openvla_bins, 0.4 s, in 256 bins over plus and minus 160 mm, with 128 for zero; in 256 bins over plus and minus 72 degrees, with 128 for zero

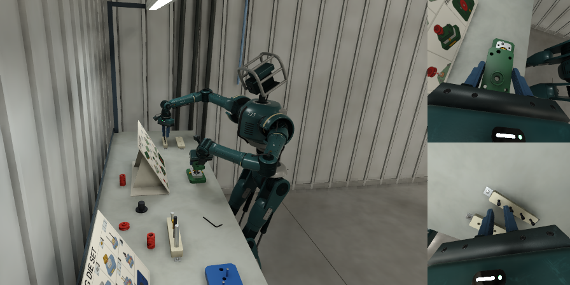R -329 -51 2177, -6 94 35, -84 -23 48, 22. L -85 104 1669, -23 42 88, 96 -4 27, 58. Base. Camera 817, 6 -94 -35

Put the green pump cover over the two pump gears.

128 128 128 128 128 128 51 130 136 125 128 131 129 97 128 128 128
